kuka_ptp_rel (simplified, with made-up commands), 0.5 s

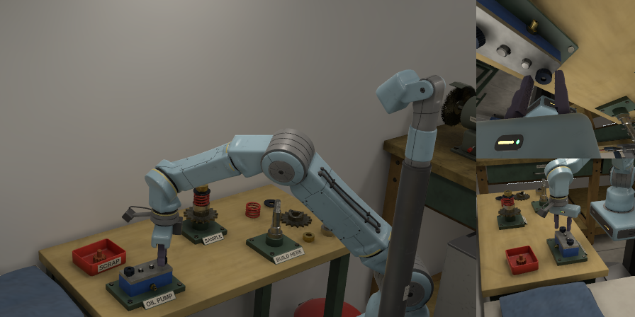R joints -56 40 -27 85 2 69 133, 505 362 82, 0 1 -100, 78 -63 -1, 37. Torso joints 450. Base. Camera -824 1228 1029, 71 -58 -40, -61 -79 6

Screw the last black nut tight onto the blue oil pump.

PTP_REL {A1 8.93, A2 -0.33, A3 16.69, A4 -3.49, A5 -12.58, A6 0.19, A7 -51.85}
